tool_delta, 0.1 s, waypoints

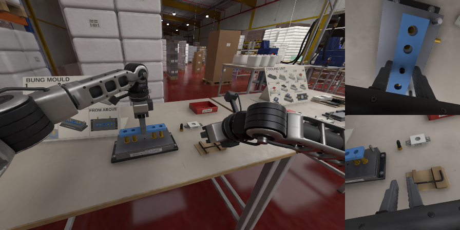R 120 254 357, -27 65 71, 94 0 35, 18. L -117 272 426, 0 100 0, -27 0 96, 40. Base. Head -5 27. Camera 1220, 0 45 89, 100 0 0

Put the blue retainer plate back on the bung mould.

R488540479500497500500 L500500520500500501490 B500500499 E496502
